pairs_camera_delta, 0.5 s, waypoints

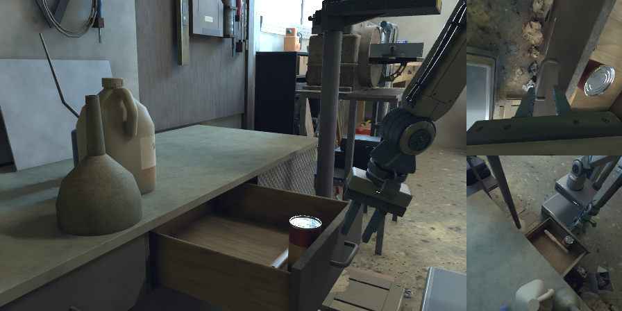R 243 151 763, -26 87 43, -94 -33 9, 32. Camera 434, 1 -97 -23

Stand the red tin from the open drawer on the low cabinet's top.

position x=-11 y=-28 z=-9 rotation rx=+10.4 ry=-18.0 rz=-6.1 grip=+11
